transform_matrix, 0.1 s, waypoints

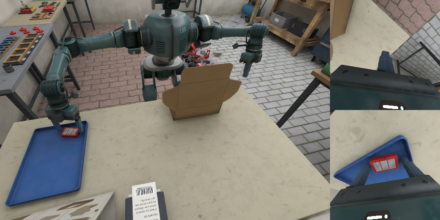R 475 -554 27, 20 -6 -98, 27 96 0, 91. L 388 338 139, 17 0 -98, -41 91 -7, 0. Base. Camera 983 -228 618, -66 15 -73, 21 98 1
right matrix: -0.943 0.266 0.200 0.475 0.260 0.964 -0.056 -0.554 -0.208 -0.001 -0.978 0.027; gripper: 0.091
left matrix: -0.893 -0.414 0.173 0.388 -0.420 0.907 0.002 0.338 -0.158 -0.071 -0.985 0.139; gripper: 0.000
base: 0.000 0.000 0.000

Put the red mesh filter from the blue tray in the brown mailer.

right matrix: -0.943 0.265 0.202 0.476 0.259 0.964 -0.057 -0.555 -0.210 -0.001 -0.978 0.019
left matrix: -0.896 -0.410 0.172 0.387 -0.416 0.910 0.004 0.337 -0.158 -0.068 -0.985 0.140
base: 0.000 0.000 -0.001
